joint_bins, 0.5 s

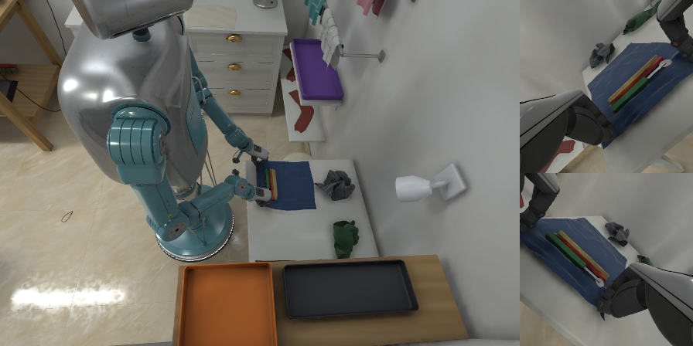R joints 0 15 -42 87 -23 -49 57, 356 -120 15, 2 0 -100, 100 0 2, 0, tips 13 41 125, 20 47 124, 5 47 125. L joints 8 13 -54 82 -24 -54 67, 359 70 17, 2 0 -100, -100 1 -2, 0, tips 14 -40 125, 17 -49 124, 4 -50 126. Torso joints 406. Base. Camera 239 -595 1079, 10 50 -86, 99 -7 8

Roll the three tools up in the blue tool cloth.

129 130 128 137 136 118 121 0 128 128 128 128 128 128 128 128 128 131 132 125 138 136 119 125 0 128 128 128 128 128 128 128 128 128 129 128 128 128
